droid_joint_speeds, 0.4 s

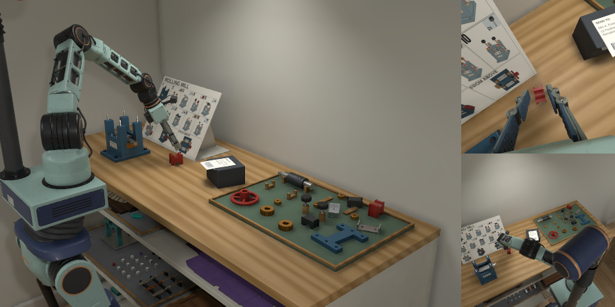R joints -60 51 -36 89 11 32 49, 589 284 94, 40 -14 -91, -33 -94 0, 43. Torso joints 422. Base. Camera -519 -1437 830, 59 72 -36, 77 -63 -1

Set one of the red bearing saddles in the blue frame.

[0.00, 0.06, 0.02, -0.01, 0.02, -0.05, 0.02, 0.69, 0.000, 0.000, 0.000, 0.000]
